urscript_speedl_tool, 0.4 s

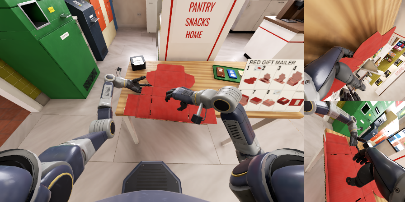R 111 421 306, -13 96 23, -74 -25 62, 59, tips 15 10 124, 21 84 125, 4 84 125, -13 84 122, -28 86 109. L -29 455 513, 95 -31 -6, -31 -91 -28, 96, tips 15 12 123, 21 -106 124, 4 -106 125, -13 -107 122, -28 -104 102. Base. Head 0 52. Camera 1344, 0 79 61, 100 0 0

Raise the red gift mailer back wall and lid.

speedl(in_tool([-0.003, 0.045, 0.012, 0.03, -0.34, -0.62]), a=5) # right
rq_move(75) # right
set_thumb([0.000, -0.010, 0.000]) # right
set_index([0.000, 0.005, 0.000]) # right
set_middle([0.000, 0.009, 0.000]) # right
set_ring([0.000, 0.010, 0.000]) # right
set_little([0.002, 0.013, -0.003]) # right
speedl(in_tool([0.000, 0.000, 0.000, 0.00, 0.00, 0.00]), a=5) # left
rq_move(0) # left
set_thumb([0.000, 0.000, 0.000]) # left
set_index([0.000, 0.000, 0.000]) # left
set_middle([0.000, 0.000, 0.000]) # left
set_ring([0.000, 0.000, 0.000]) # left
set_little([0.000, 0.000, 0.000]) # left
set_base([0.000, 0.000, 0.000])
set_head([0.00, 0.00])
